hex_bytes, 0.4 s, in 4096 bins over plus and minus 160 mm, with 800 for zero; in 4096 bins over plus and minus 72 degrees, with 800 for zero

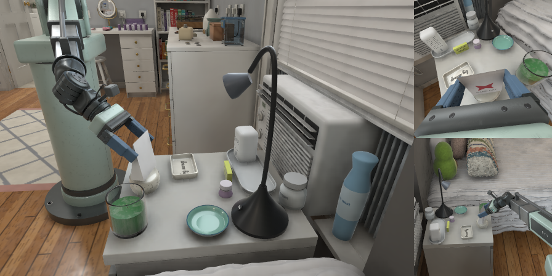R -169 322 605, 74 64 -18, -23 1 -97, 83. Camera 444, 0 44 90, 100 -1 0

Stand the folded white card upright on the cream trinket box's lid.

7FA801802800800800000
